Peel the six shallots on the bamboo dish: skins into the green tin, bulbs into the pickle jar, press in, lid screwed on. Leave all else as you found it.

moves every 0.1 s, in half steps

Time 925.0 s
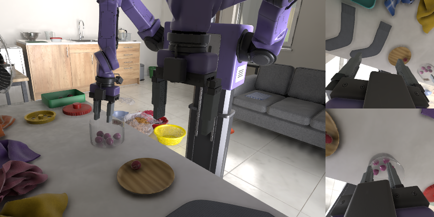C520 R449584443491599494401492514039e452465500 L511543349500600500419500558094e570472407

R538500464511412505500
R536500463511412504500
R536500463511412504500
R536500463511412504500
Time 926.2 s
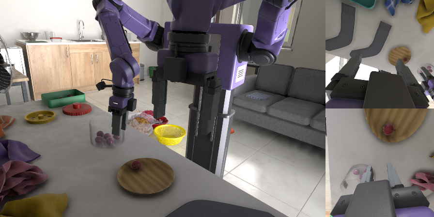C520 R467587425490599500482498402039e446482488 L511543349500600500419500558094e570472407

R536514463513412500500
R535514462511412499500
R536514465511412499500
R538514466511412499500
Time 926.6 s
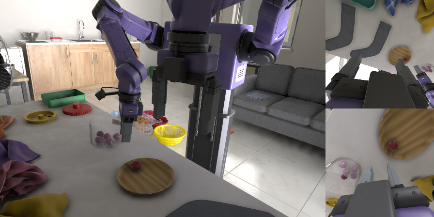C520 R473589419489599502532505405039e447490482 L511543349500600500419500558094e570472407

R538512464511412497500e514548469
R536514463511412497500e513552471
R536514463511414497500e518552470
R533520466511416497500e522550469
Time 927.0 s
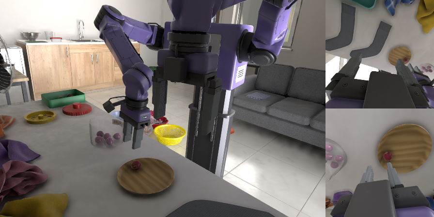C520 R479592413489599504573510433039e449498477 L511543349500600500419500558094e570472407

R530536471509430499500e521552473
R521550479507448498500
R514544488504470499500
R506526495
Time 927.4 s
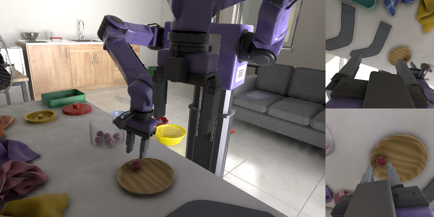C520 R483598409489599505590512457039e453506473 L511543349500600500419500558094e570472407

hold
hold
R500500500
hold
hold
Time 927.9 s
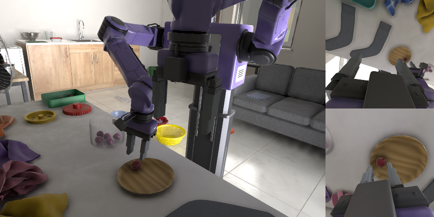C520 R483599409489599505590512458039e453507473 L511543349500600500419500558094e570472407

R500520500
R499540502
R499556502
R500556500
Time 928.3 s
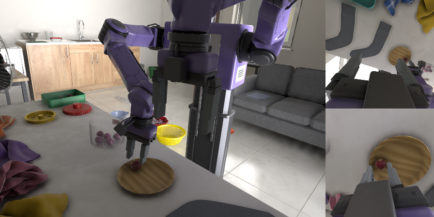C520 R483604409489599505590512458039e454510472 L511543349500600500419500558094e570472407

R500540500
R500520500498502499500
hold
hold
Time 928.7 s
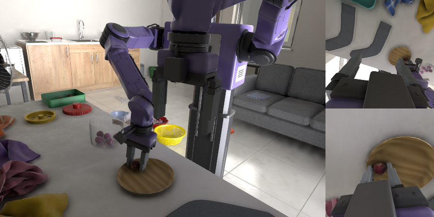C520 R483609409489599505590512457039e455513471 L511543349500600500419500558094e570472407

R500500500500500500500
R500500500
R500500500500500500497
hold
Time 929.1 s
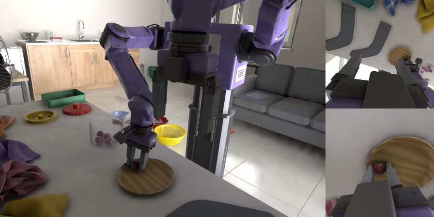C520 R483609409489599505590512457036e455513471 L511543349500600500419500558094e570472407

R500498500500500500497
hold
R500500500500500500497
hold
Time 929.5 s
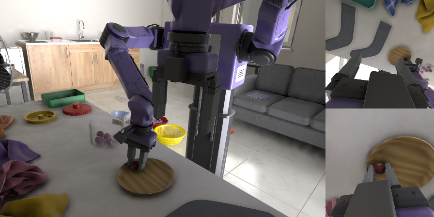C520 R483609409489599505590512457031e455513471 L511543349500600500419500558094e570472407

R500500500500500500497
hold
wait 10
R499480502
R498446501500502500500e486472510
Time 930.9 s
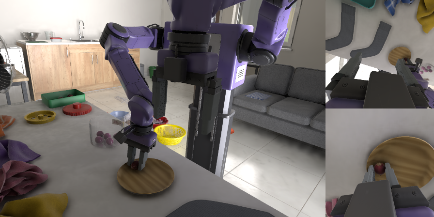C520 R483609409489599505590512457031e455512471 L511543349500600500419500558094e570472407

R476422509498516501500
R440418524495538503500
R403438537493562502500
R375464545491578501500e434452565
